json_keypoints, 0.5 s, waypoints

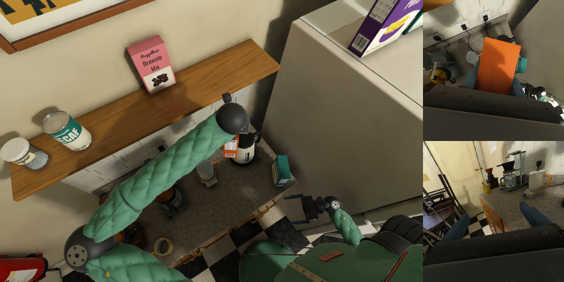R 326 -143 170, 41 91 -7, 91 -41 1, 110. L 658 6 627, 31 -23 -92, -59 -81 0, 53. Camera 332 232 1292, 43 -19 -88, -50 -86 -6
{"right": {"points": [276.6, -252.2, 178.4, 266.3, -116.5, 169.2, 384.9, -169.7, 169.9]}, "left": {"points": [620.1, 32.9, 738.1, 636.1, -24.1, 627.5, 679.1, 35.3, 627.4]}}

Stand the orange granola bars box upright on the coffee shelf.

{"right": {"points": [276.6, -252.7, 178.4, 266.3, -117.0, 169.1, 384.9, -170.2, 169.9]}, "left": {"points": [728.4, 21.5, 911.2, 720.4, -35.2, 801.1, 776.9, -7.1, 800.6]}}
